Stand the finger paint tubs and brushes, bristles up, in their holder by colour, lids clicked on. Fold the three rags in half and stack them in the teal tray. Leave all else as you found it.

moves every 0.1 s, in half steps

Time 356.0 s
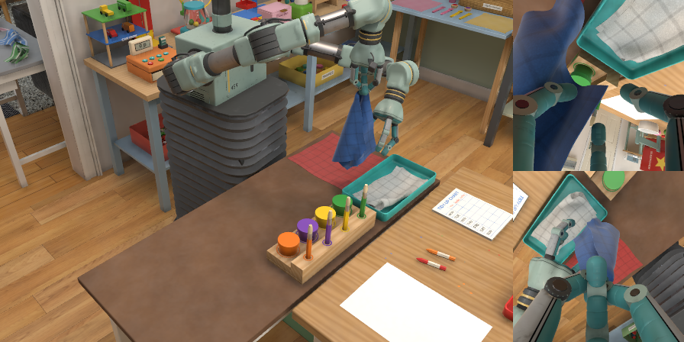C536 R574664569500600500416500554015t500504640i484501632m523485627e509626568 L589711569465576446582553522054t500535647i530483647m470483647e597684668

hold
hold
hold
L502502501t500495500i495503500m505503500
L500502503
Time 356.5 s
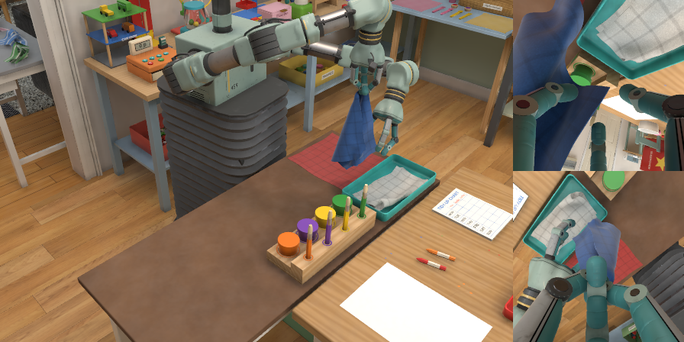C536 R574664569500600500416500554015t500504640i484501632m523485627e509626568 L589711569465576446582553522049t500533647i528484647m472484647e597684668

Lt500495500i495503500m505503500
L502502504t500495500i495503500m505503500
L500502506t500495500i495503500m505503500
Lt500495500i495503500m505503500
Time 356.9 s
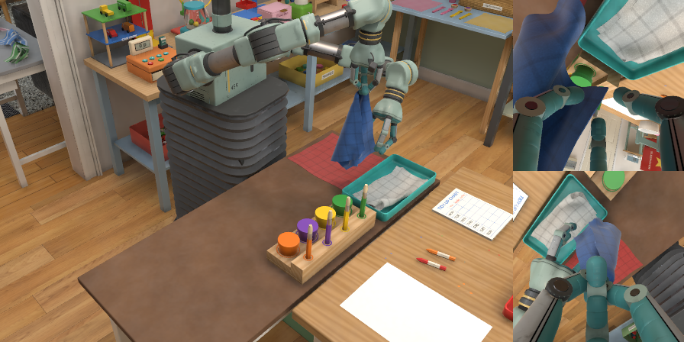C536 R574664569500600500416500554015t500504640i484501632m523485627e509626568 L589711569465576446582553522036t500526647i522487647m478487647e597684668

L499500504t500495500i495503500m505503500
L499500504t500495500i495503500m505503500
L499500504t500495500i495503500m505503500
L499502504t500495500i495503500m505503500
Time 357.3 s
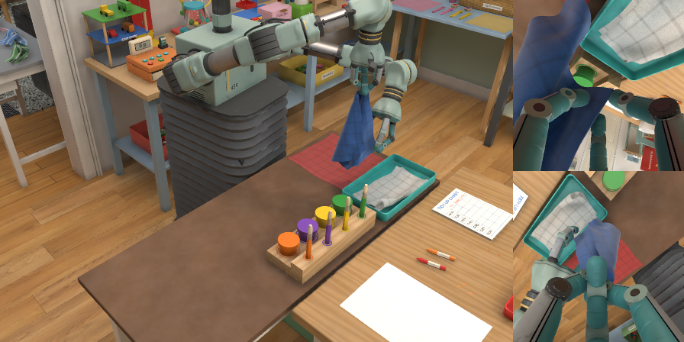C536 R574664569500600500416500554015t500504640i484501632m523485627e509626568 L588710570465576446582553522023t500520647i517491647m484491647e598685669

L500502503t500495500i495503500m505503500
L499502504t500495500i495503500m505503500
Lt500495500i495503500m505503500
L499502504t500495500i495503500m505503500
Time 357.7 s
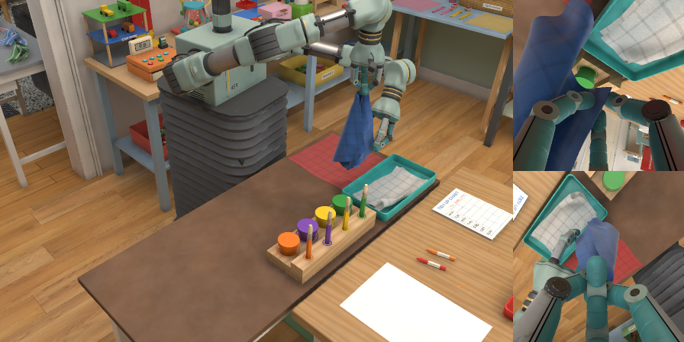C536 R574664569500600500416500554015t500504640i484501632m523485627e509626568 L588710571465576446582553522010t500514647i511494647m489494647e598685670

Lt500495500i494503499m506503499
Lt500495500i494503499m506503499
Lt500495500i495503500m505503500
Lt500494499i494503499m506503499
